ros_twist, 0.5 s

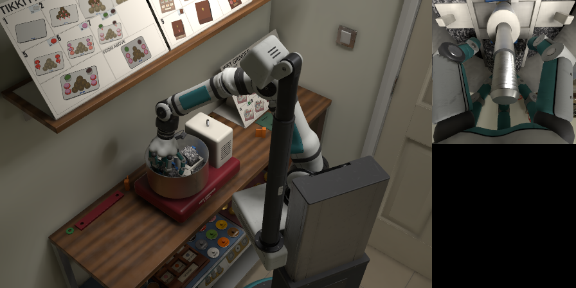R 375 400 1030, -12 23 -97, -89 41 21, 58, tips 0 -73 147, 70 -23 147, 12 11 150, 12 -17 93, -12 -7 149. Base. Camera -832 675 2286, 68 -28 -68, -37 -93 0

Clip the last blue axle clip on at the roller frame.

twist: {linear: {x: -0.001, y: 0.000, z: 0.000}, angular: {x: 0.00, y: 0.00, z: 0.00}}
gripper: {position: 0.057}
thumb: {thumb_x: 0.000, thumb_y: 0.000, thumb_z: 0.000}
index: {index_x: 0.000, index_y: 0.000, index_z: 0.000}
middle: {middle_x: 0.019, middle_y: 0.010, middle_z: 0.010}
ring: {ring_x: 0.000, ring_y: 0.000, ring_z: 0.000}
little: {little_x: -0.031, little_y: -0.018, little_z: 0.009}
cmd_vel: {linear: {x: 0.000, y: 0.000}, angular: {z: 0.000}}
